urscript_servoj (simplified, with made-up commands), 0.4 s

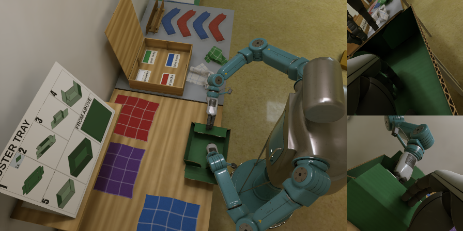R joints 79 46 -89 99 -57 41 115, 457 -70 78, -1 33 -95, -4 94 33, 67, tips 15 5 125, 21 87 125, 5 87 124. L joints 38 37 -50 115 56 -65 -16, 415 83 -1, 1 -1 -100, -34 94 -2, 26, tips 16 -18 106, 16 -75 107, 6 -44 74. Torso joints 252. Base. Camera 467 628 1256, 13 -50 -85, -97 -25 0
right: servoj([1.3863, 0.7987, -1.5501, 1.7260, -0.9874, 0.7154, 2.0033])
right: rq_move(77)
right: set_thumb([0.015, 0.005, 0.125])
right: set_index([0.021, 0.087, 0.125])
right: set_middle([0.005, 0.087, 0.124])
left: servoj([0.6679, 0.6480, -0.8697, 2.0023, 0.9710, -1.1336, -0.2817])
left: rq_move(186)
left: set_thumb([0.016, -0.018, 0.106])
left: set_index([0.016, -0.075, 0.107])
left: set_middle([0.006, -0.044, 0.074])
set_torso([0.252])
set_base([0.000, 0.000, 0.0000])

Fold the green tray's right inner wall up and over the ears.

right: servoj([1.3850, 0.8003, -1.5579, 1.7157, -0.9948, 0.7232, 2.0012])
right: rq_move(60)
right: set_index([0.021, 0.094, 0.125])
right: set_middle([0.003, 0.092, 0.126])
left: servoj([0.6601, 0.6456, -0.8787, 1.9794, 0.9688, -1.1252, -0.2967])
left: rq_move(178)
left: set_thumb([0.016, -0.017, 0.107])
left: set_index([0.015, -0.079, 0.110])
set_torso([0.251])
set_base([0.000, 0.000, 0.0001])
